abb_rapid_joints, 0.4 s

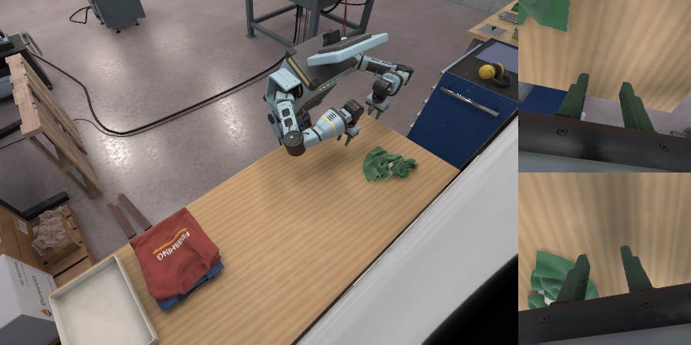R joints 106 38 -66 118 -89 110 -12, 425 -158 196, -1 0 -100, -100 -1 1, 40. L joints 110 29 -72 118 91 -116 -2, 407 132 193, 0 17 -98, -100 -1 0, 40. Torso joints 408. Base. Camera 904 -1086 1207, -48 37 -80, 64 77 -3
T_ROB_R: MoveAbsJ [105.9,38.0,-65.8,118.1,-88.7,109.6,-12.1], vmax, fine, tool0;
T_ROB_R: g_MoveTo 40.0;
T_ROB_L: MoveAbsJ [109.9,29.3,-72.2,118.1,91.2,-115.6,-1.6], vmax, fine, tool0;
T_ROB_L: g_MoveTo 40.2;
Set_torso [408.1];
Set_base [0.0,0.0,0.0];

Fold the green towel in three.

T_ROB_R: MoveAbsJ [109.6,36.6,-73.5,112.0,-90.1,103.7,-24.1], vmax, fine, tool0;
T_ROB_R: g_MoveTo 35.2;
T_ROB_L: MoveAbsJ [111.4,30.6,-76.9,115.1,89.6,-109.8,-5.8], vmax, fine, tool0;
T_ROB_L: g_MoveTo 35.4;
Set_base [0.0,0.1,0.0];
